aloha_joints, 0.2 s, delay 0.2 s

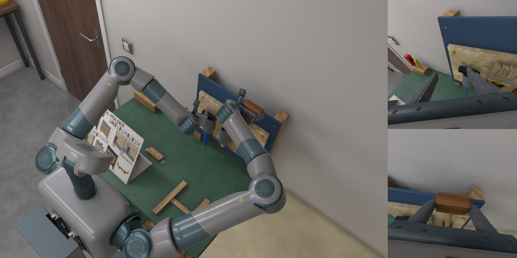R joints 121 35 -106 102 -118 66 76, 790 -172 1377, 82 0 -57, 0 -100 0, 88. L joints 118 7 -120 103 -115 90 -55, 716 75 1236, 71 41 -57, 50 -87 0, 86. Torso joints 832. Base. Camera -146 -565 2423, 51 38 -78, 65 -76 6
[2.064, 0.129, -2.086, 1.802, -2.003, 1.565, -0.952, 0.67, 2.110, 0.606, -1.853, 1.781, -2.064, 1.159, 1.326, 0.69, 0.832, 0.000, 0.000, 0.000]

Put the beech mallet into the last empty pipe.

[2.065, 0.129, -2.086, 1.802, -2.003, 1.566, -0.952, 0.67, 1.985, 0.621, -1.923, 1.869, -2.267, 1.125, 1.490, 0.61, 0.832, 0.000, 0.000, 0.000]
